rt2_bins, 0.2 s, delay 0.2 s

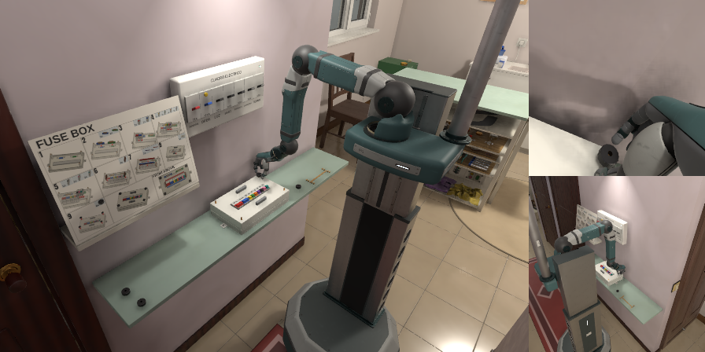R 53 -519 82, 17 -13 -98, -24 -97 9, 22, tips 15 21 124, 15 73 126, 6 44 74. Base. Camera 1018 341 936, -63 -54 -56, -66 75 3

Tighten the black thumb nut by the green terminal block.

0 127 135 128 134 135 137 197 128 128 128 128 128 128 128 128 128 128 128 128
